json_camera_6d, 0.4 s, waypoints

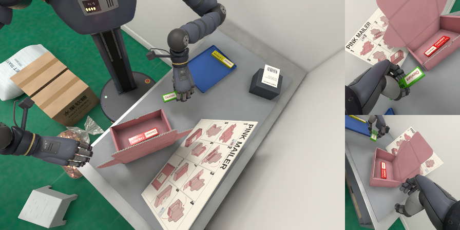R -313 118 574, 2 35 94, 99 12 -6, 40, tips 15 19 124, 21 74 125, 4 74 125, -13 75 122, -27 77 109. L 21 -89 724, -8 35 93, -30 -90 31, 28, tips 15 -23 125, 21 -66 126, 4 -66 125, -12 -64 122, -27 -63 109. Camera 1617, 7 -34 -94
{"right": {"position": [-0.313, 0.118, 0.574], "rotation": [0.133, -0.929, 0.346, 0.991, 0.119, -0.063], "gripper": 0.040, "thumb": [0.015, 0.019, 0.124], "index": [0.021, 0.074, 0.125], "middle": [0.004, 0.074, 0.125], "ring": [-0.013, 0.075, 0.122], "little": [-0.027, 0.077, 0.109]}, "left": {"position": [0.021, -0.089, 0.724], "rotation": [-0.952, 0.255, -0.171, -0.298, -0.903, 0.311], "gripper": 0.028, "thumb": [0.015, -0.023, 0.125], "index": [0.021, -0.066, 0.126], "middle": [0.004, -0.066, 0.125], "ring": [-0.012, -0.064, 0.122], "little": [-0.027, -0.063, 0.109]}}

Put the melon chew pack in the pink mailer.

{"right": {"position": [-0.313, 0.118, 0.574], "rotation": [0.133, -0.929, 0.345, 0.991, 0.118, -0.065], "gripper": 0.040, "thumb": [0.015, 0.019, 0.124], "index": [0.021, 0.074, 0.125], "middle": [0.004, 0.074, 0.125], "ring": [-0.013, 0.075, 0.122], "little": [-0.027, 0.077, 0.109]}, "left": {"position": [-0.078, 0.016, 0.675], "rotation": [-0.921, 0.337, -0.194, -0.382, -0.877, 0.292], "gripper": 0.014, "thumb": [0.014, -0.038, 0.122], "index": [0.020, -0.059, 0.124], "middle": [0.004, -0.062, 0.124], "ring": [-0.013, -0.062, 0.121], "little": [-0.027, -0.063, 0.109]}}
